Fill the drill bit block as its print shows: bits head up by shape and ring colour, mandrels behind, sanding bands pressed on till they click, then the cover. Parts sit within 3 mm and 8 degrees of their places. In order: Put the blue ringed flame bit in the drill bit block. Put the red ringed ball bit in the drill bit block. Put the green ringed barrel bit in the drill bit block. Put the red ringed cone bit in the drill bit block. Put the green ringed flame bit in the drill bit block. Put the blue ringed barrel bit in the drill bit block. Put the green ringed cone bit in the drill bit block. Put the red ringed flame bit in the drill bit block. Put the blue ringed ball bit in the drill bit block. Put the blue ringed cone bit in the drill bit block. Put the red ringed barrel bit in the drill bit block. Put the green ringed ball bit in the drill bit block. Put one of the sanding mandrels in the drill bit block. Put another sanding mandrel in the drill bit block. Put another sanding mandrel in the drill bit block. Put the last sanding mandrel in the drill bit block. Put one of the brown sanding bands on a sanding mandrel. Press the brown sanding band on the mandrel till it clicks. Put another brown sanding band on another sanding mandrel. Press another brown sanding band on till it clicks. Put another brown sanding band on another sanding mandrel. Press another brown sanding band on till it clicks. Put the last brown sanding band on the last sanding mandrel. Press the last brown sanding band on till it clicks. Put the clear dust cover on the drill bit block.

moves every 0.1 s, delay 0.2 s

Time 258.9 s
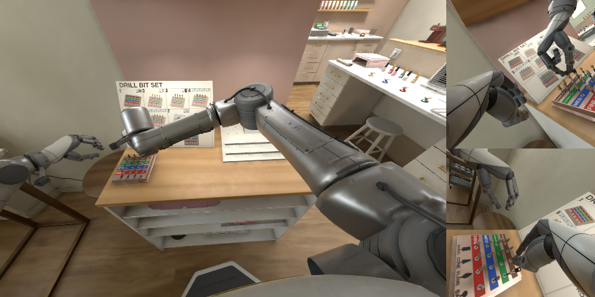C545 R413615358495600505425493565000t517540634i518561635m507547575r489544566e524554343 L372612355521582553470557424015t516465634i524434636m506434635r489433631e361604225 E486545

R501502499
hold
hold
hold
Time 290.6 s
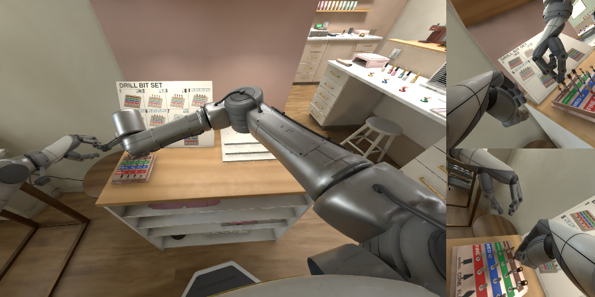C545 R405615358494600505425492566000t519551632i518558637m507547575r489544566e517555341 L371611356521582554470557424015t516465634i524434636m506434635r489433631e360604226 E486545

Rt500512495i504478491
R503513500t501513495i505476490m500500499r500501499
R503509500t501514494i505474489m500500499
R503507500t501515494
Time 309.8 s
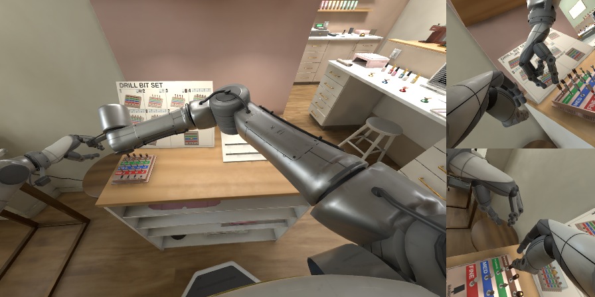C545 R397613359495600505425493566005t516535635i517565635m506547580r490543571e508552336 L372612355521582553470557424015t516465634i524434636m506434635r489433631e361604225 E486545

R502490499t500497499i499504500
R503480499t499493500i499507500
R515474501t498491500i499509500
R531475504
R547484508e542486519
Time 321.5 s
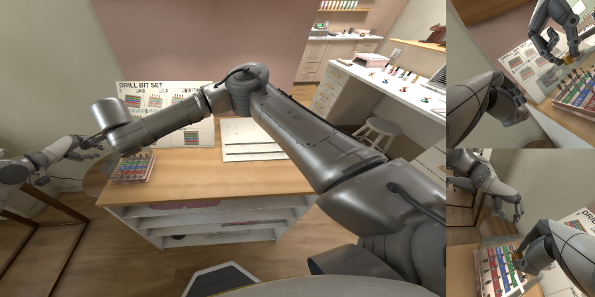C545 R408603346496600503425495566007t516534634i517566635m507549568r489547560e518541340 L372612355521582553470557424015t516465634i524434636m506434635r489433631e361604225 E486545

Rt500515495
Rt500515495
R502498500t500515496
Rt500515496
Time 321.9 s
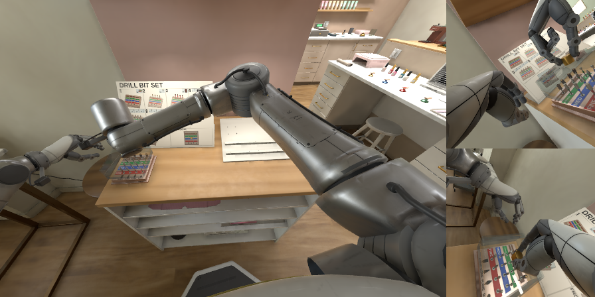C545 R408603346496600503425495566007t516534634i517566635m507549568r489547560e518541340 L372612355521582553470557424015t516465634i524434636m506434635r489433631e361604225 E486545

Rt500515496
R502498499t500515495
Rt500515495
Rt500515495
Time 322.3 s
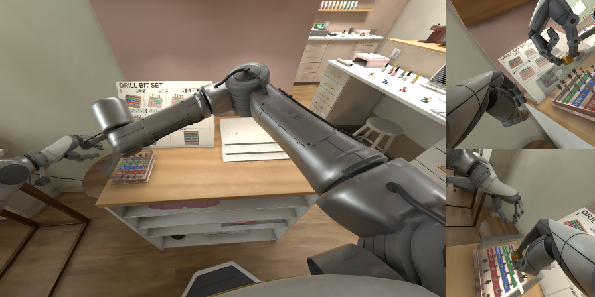C545 R408603346496600503425495566007t516534634i517566635m507549568r489547560e518541340 L372612355521582553470557424015t516465634i524434636m506434635r489433631e361604225 E486545

Rt500515495
Rt500515495
Rt500515496
Rt500515496
Rt500515496
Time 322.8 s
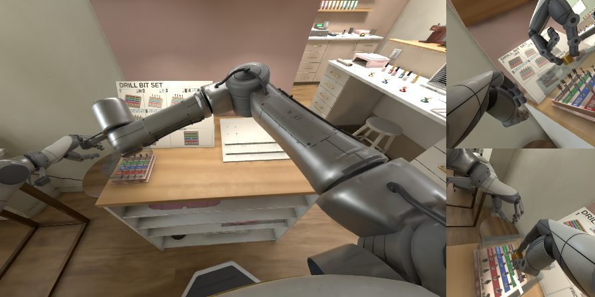C545 R408603346496600503425495566007t516534634i517566635m507549568r489547560e518541341 L372612355521582553470557424015t516465634i524434636m506434635r489433631e361604225 E486545

R501500499t500516495
R502502499t500516495
R502504499500499500500t500515495
R502504499t500515495
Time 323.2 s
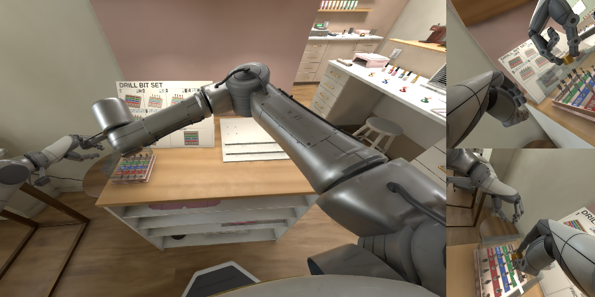C545 R408603346496600503425495566007t516534634i517566635m507549568r489547560e518542341 L372612355521582553470557424015t516465634i524434636m506434635r489433631e361604225 E486545

R502505499t499515495
R501506499t499515495
R501507499t499515495
R501506499t499515496
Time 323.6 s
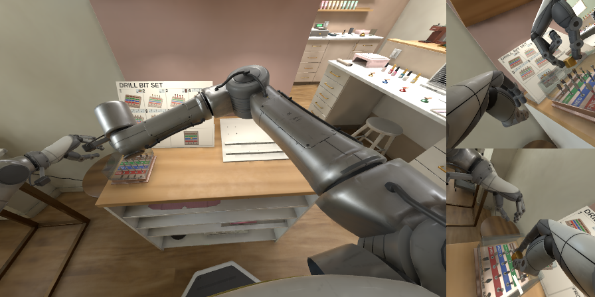C545 R408606346496600503424495565007t516534634i517566635m507549568r489547560e518544341 L372612355521582553470557424015t516465634i524434636m506434635r489433631e361604225 E486545

R502505499t499515496
R502504500t499515496
R501503500t499516495
R501502499t499516495
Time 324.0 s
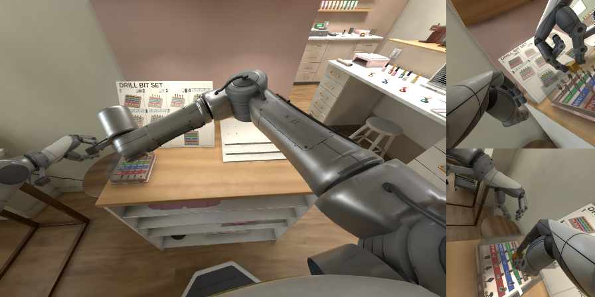C545 R408609346496600503424495565007t516534634i517566635m507549568r489547560e518546341 L372612355521582553470557424015t516465634i524434636m506434635r489433631e361604225 E486545

Rt499515495
Rt499515495
Rt499515496
Rt499515496
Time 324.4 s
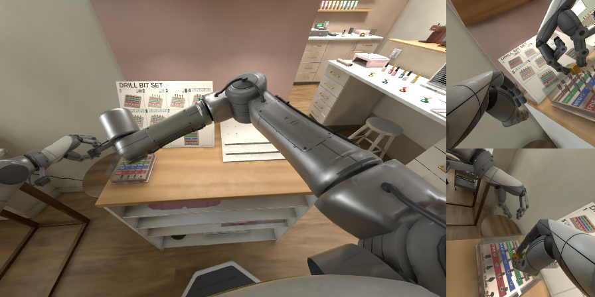C545 R408610346496600503424495565008t516534634i517566635m507549568r489547560e518546341 L372612355521582553470557424015t516465634i524434636m506434635r489433631e361604225 E486545

Rt499515496
R501500500t499508498i501492498
Rt500501500i500499500
Rt500499500i500501500
hold
R502500499t500499500i500501500
R502499499i500501500
Rt500496499i500504499
Rt499493499i500508499m500498504r500498505
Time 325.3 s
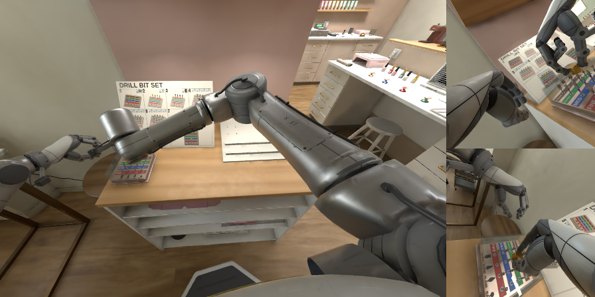C545 R408610346496600503424495565011t515532635i517569636m507549568r489547560e518547341 L372612355521582553470557424015t516465634i524434636m506434635r489433631e361604225 E486545

Rt499492500i500509500m500499504r501497507
Rm500499509r501497507
Rm500499508r500499506
Rm500500506
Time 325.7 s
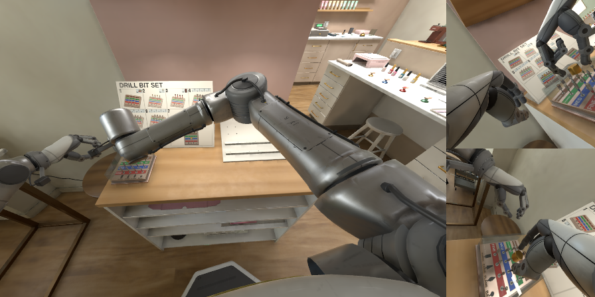C545 R408610346496600503424495565022t514524634i517578635m507547573r489544567e518547341 L372612355521582553470557424015t516465634i524434636m506434635r489433631e361604225 E486545

L500496497
Rm500500502r500500501 L497491492
R501495499 L494484486
R501488499m500500501 L490477479
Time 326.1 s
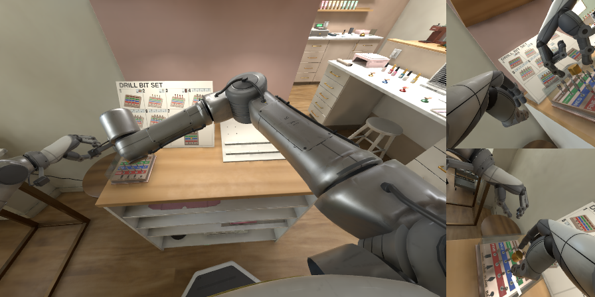C545 R408610346496600503424495565023t514523634i517579635m507547579r489543571e518547341 L371610354521582554470557424015t516465634i524434636m506434635r489433631e360603224 E486545

R503478497 L487471475
R506468494e503479500 L486470473
R512464487e508474501 L488472476
R522467478e515475503 L491478482
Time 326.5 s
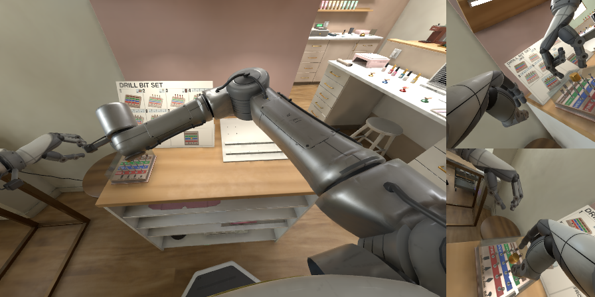C545 R409603345496600503424495565023t514523634i517579635m507547580r489543571e519541341 L366600345521582554470558424015t516465634i524434636m506434635r489433631e357597216 E486545

R529474472500500500500 L496487489
R530478471 L499494495
R526484474
R520489480
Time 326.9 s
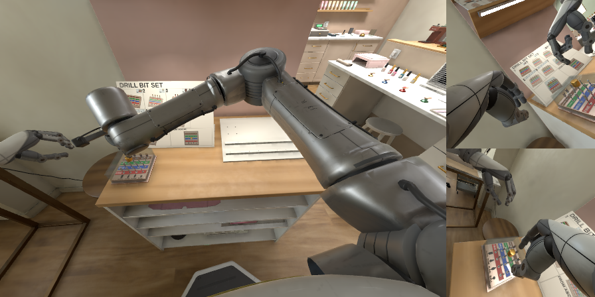C545 R419591336495600504424494565023t514523634i517579635m507547580r489543571e527533343 L363594340521582554470558424015t516465634i524434636m506434635r489433631e355593212 E486545

R513492487
hold
hold
hold
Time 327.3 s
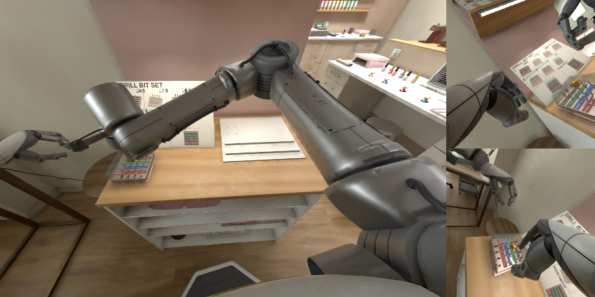C545 R424588330496600504424494565023t514523634i517579635m507547580r489543571e530530344 L363594340521582554470557424015t516465634i524434636m506434635r489433631e355593212 E486545

hold
L502498499
R501500498 L503498499
hold
hold
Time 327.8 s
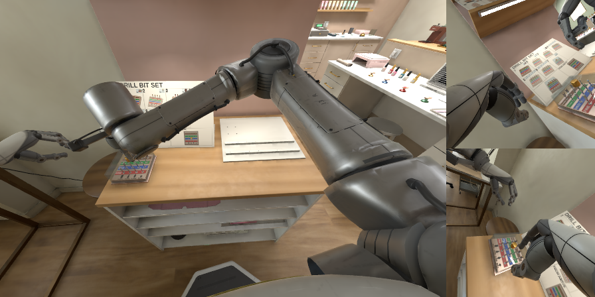C545 R424588330496600503424495565023t514523634i517579635m507547580r489543571e530530343 L363594340521582553470557424015t516465634i524434636m506434635r489433631e355593212 E486545

hold
hold
hold
hold
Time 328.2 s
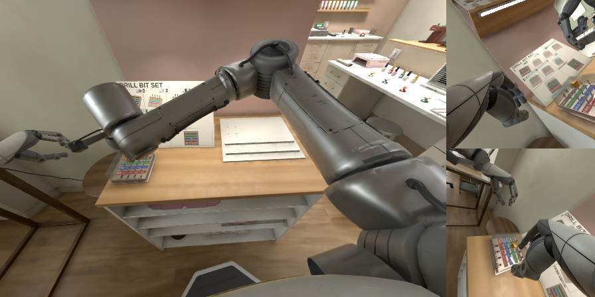C545 R424588330496600503424495565023t514523634i517579635m507547580r489543571e530530343 L363594340521582553470557424015t516465634i524434636m506434635r489433631e355593212 E486545

hold
hold
hold
hold
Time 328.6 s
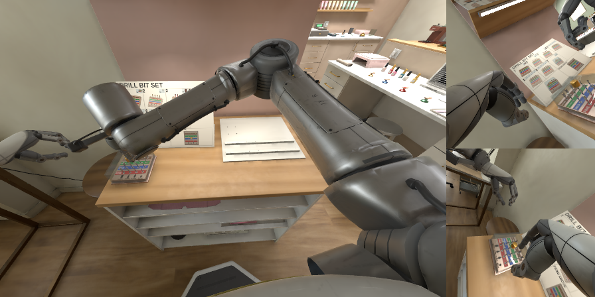C545 R424588330496600503424495565023t514523634i517579635m507547580r489543571e530530343 L363594340521582553470557424015t516465634i524434636m506434635r489433631e355593212 E486545

done
